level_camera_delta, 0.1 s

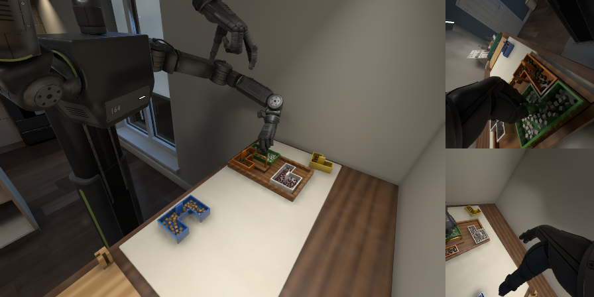R 23 81 501, 0 100 0, 95 0 -32, 81, tips 13 -11 103, 20 89 104, 5 90 105, -9 33 59, -18 33 51. L 204 468 722, 21 96 -16, 61 0 79, 3, tips 12 -30 105, 21 -45 106, 4 -46 105, -8 -34 50, -17 -31 48. Base. Camera 534, 2 54 84, 100 -4 0

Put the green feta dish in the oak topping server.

R497505498500495500495t500508501i500489501m500491500r500500497l501500499 L500500500500500500497t500495498i500503500m500503499r500500499l501500500 B500500500
